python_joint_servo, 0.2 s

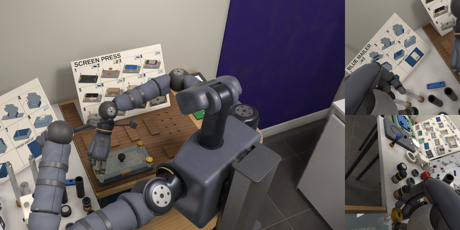R joints 86 9 -95 87 121 -54 -64, 410 143 101, 2 15 -99, -60 79 11, 19, tips 14 30 124, 24 65 125, 7 62 125, -10 43 56, -22 42 50. L joints 131 84 -95 128 97 -84 32, 400 311 321, 0 0 -100, -97 25 0, 14, tips 15 -27 124, 15 -67 125, 6 -43 74, -10 -40 66, -21 -39 60. Torso joints 641. Base. Camera -383 739 1311, 46 -57 -68, -73 -67 7
right.servo_j([1.505, 0.159, -1.662, 1.518, 2.114, -0.946, -1.117])
right.gripper.move(0.019)
right.move_thumb(0.014, 0.030, 0.124)
right.move_index(0.024, 0.065, 0.125)
right.move_middle(0.007, 0.062, 0.125)
right.move_ring(-0.010, 0.043, 0.056)
right.move_little(-0.022, 0.042, 0.050)
left.servo_j([2.290, 1.465, -1.651, 2.229, 1.698, -1.470, 0.552])
left.gripper.move(0.014)
left.move_thumb(0.015, -0.027, 0.124)
left.move_index(0.015, -0.067, 0.125)
left.move_middle(0.006, -0.043, 0.074)
left.move_ring(-0.010, -0.040, 0.066)
left.move_little(-0.021, -0.039, 0.060)
torso.move(0.641)
base.move(0.000, 0.000, 0.000)

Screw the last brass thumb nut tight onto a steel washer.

right.servo_j([1.480, 0.141, -1.658, 1.489, 2.112, -0.958, -1.158])
right.gripper.move(0.004)
right.move_thumb(0.017, 0.046, 0.119)
right.move_index(0.022, 0.053, 0.122)
right.move_middle(0.007, 0.057, 0.123)
right.move_ring(-0.010, 0.043, 0.055)
left.move_thumb(0.015, -0.026, 0.124)
left.move_middle(0.006, -0.043, 0.073)
left.move_little(-0.021, -0.039, 0.059)
